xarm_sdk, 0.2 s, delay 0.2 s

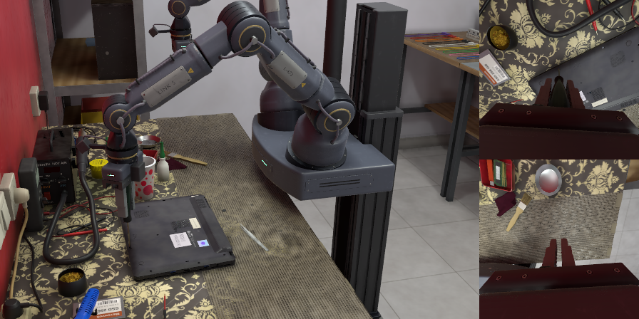R 341 -378 233, 0 0 -100, 0 -100 0, 8. L 568 303 125, 1 0 -100, -48 -88 -1, 26. Base. Camera 588 1452 747, -22 -89 -41, -97 23 1
right.set_servo_cartesian([341.2, -377.7, 232.6, -179.8, 0.0, 0.2])
right.set_gripper_position(59)
left.set_servo_cartesian([568.3, 303.0, 125.4, -179.6, -0.2, -28.6])
left.set_gripper_position(203)
base.move(0.0, 0.0, 0.0)

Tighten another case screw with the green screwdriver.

right.set_servo_cartesian([341.4, -377.5, 232.6, -179.8, 0.0, 0.2])
right.set_gripper_position(68)
left.set_servo_cartesian([565.1, 301.4, 122.2, -180.2, 0.3, -81.2])
left.set_gripper_position(0)
base.move(-0.1, 0.0, 0.0)
